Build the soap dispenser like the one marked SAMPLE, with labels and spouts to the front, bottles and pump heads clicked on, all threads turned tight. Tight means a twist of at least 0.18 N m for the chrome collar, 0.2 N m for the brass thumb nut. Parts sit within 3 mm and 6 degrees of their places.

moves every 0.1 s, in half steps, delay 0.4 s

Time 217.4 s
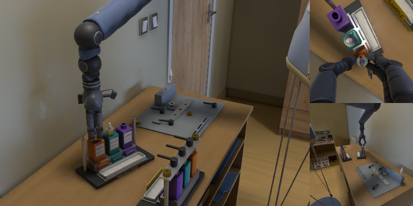C525 R448671542501600500526500404025t500476677i515522678m485524678e507546624

R503496496500418500500m500499500
R503496496500416500500
R503496496500412500500
R503498496500434500500
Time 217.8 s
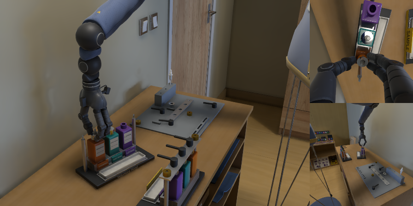C525 R447671543500600500582500442029t500474677i515524678m485526678e506537621

R503496496500472500500
hold
hold
R502498498500502500500t500505500i500495500m500495500
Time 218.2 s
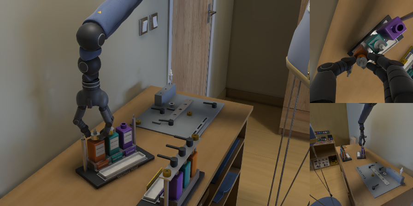C525 R447671542500600500600500504029t500474677i515525678m485525678e505533618

R502498498500506500500
R502496498500516500500t500501500i500495500m500494500
R504498501500530500500t500499500i500494500m500499500
R504498501502560500500t500503499i500498499m500497499
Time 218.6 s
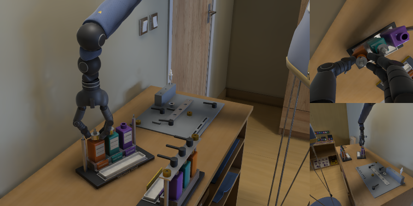C525 R447671542500600500599500516029t500474677i515525678m485525678e505532617

R502498500502588502500t500508498i500497499m500495498e499536508
R502498500500598502500t500513496i500496498m500492497
R502498500500602500500t500513496i500494498m500491497e502542510
R504498501500602500500t500511496
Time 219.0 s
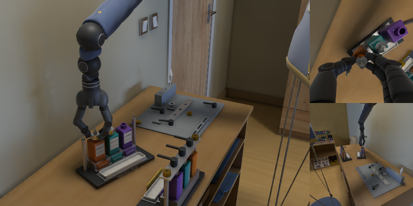C525 R447671542501600500600499497024t500474677i515519678m485522679e505533618

R504496499500600500500m500490497
R504498499500598500500e502536502
R504498499502598500500
R504496499502578500500
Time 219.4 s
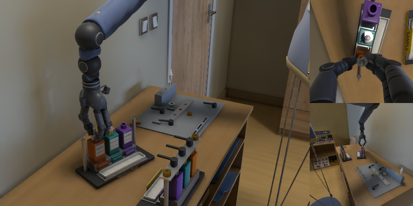C525 R447671542500600500571500430021t500477677i515520678m485522679e506541622

R502496498500540500500
hold
hold
R502496498500496500500t500508497i500494498m500492497e497492493
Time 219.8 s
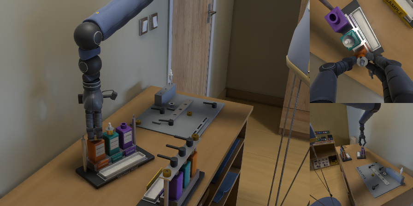C525 R448672543500600500506500400021t500477677i515520678m485522679e507548624

R502496498502488500500t500503499i500498499m500497499e494474485
R502496498502458500500t500499500i500501500m500501500e491464478
R500496498500426500500t500498500i500502500m500502500
R500496498500414500500t500497500i500503500m500503500e495466481
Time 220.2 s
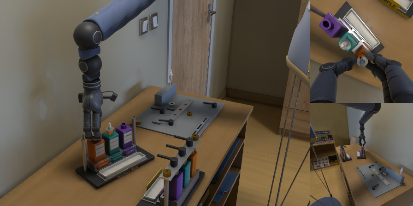C525 R448671543501600500496500400021t500477677i515520678m485522679e508550625

R500496500500410500500t500497500i500503500m500503500
R500496498500414500500m500503500e494484483
R503498496500418500500t500499500m500501500
R502496498500418500500i500501500
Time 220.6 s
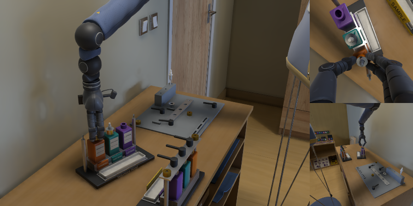C525 R448671543500600500534500406025t500475677i515522678m485524679e507543623

R500496498500414500500m500499500
R501496496500410500500
R503498494500410500500
R503496496500432500500e497476481
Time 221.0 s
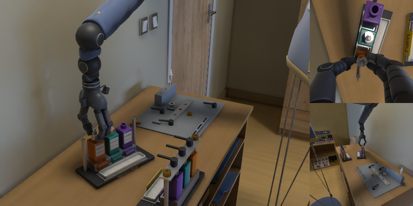C525 R447671542501600501585500447030t500473677i515524678m485527679e506537620

R504496499500472500500
hold
R502498500500500500500
hold
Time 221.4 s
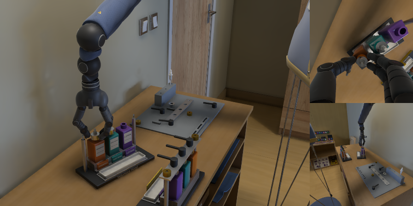C525 R447671542500600501599500510030t500473677i515525678m485526679e505531616

Rt500502500i500498500m500498500
R503496496500502502500t500506500i500494500m500494500
R503496496500506502500
R502498498500512500500t500501500i500494500m500494500
